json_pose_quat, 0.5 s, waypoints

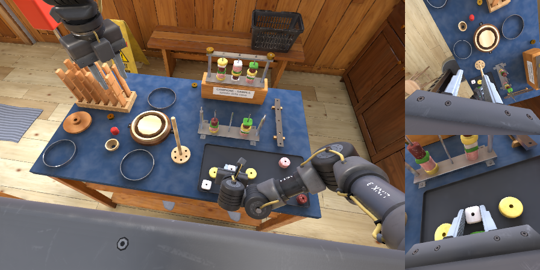R 427 -74 21, 70 -7 -71, -11 -99 0, 34. L 466 280 421, 0 0 -100, 78 -62 0, 44. Base. Head 7 58. Camera 119 8 756, 53 6 -85, 12 -99 0
{"right": {"position": [0.427, -0.074, 0.021], "rotation": [0.020, 0.923, -0.049, 0.381], "gripper": 0.034}, "left": {"position": [0.466, 0.280, 0.421], "rotation": [0.000, -0.901, -0.435, 0.000], "gripper": 0.044}, "base": [0.000, 0.000, 0.000], "head": [0.122, 1.012]}

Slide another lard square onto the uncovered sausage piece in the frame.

{"right": {"position": [0.448, -0.063, 0.073], "rotation": [0.019, 0.923, -0.045, 0.381], "gripper": 0.027}, "left": {"position": [0.467, 0.280, 0.421]}, "head": [0.121, 1.012]}
